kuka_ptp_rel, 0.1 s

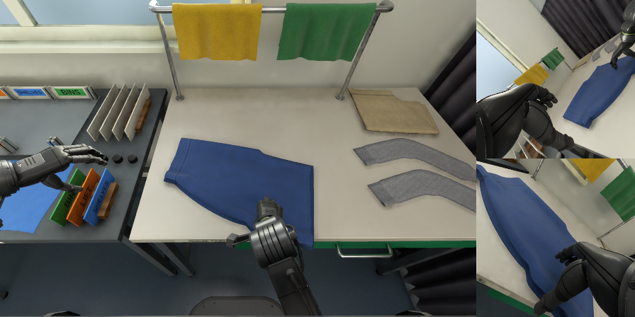R joints -19 -1 -33 131 -33 -80 31, 344 -63 819, 6 0 -100, 99 -12 6, 81, tips 12 -8 104, 17 86 105, 3 87 105, -11 87 102, -24 86 87. L joints 13 116 -50 126 31 24 48, 380 324 994, 31 -29 -91, -65 64 -42, 64, tips 12 -1 105, 18 -78 105, 3 -78 105, -10 -78 102, -23 -77 91. Torso joints 730. Base. Head 0 53. Camera 119 -1 1393, 61 0 -79, 0 -100 0

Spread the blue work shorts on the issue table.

R: PTP_REL {A1 -0.29, A2 0.12, A3 -0.15, A4 0.31, A5 -0.19, A6 0.06, A7 0.09}
L: PTP_REL {A1 0.58, A2 0.27, A3 -0.64, A4 0.35, A5 0.23, A6 0.08, A7 -0.40}
L: GRIP(63.5)
SET_base({forward 22.4, left 10.2, turn_left 0.11})
